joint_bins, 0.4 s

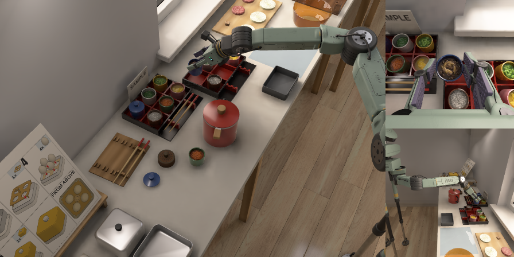R joints 56 100 -95 87 -104 49 38, 951 -118 125, 69 3 -73, 4 -100 0, 53. Torso joints 601. Base. Camera 335 884 1247, 32 -52 -79, -84 -54 1

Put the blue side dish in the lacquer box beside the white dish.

128 119 122 119 125 120 120 97 128 128 128 128
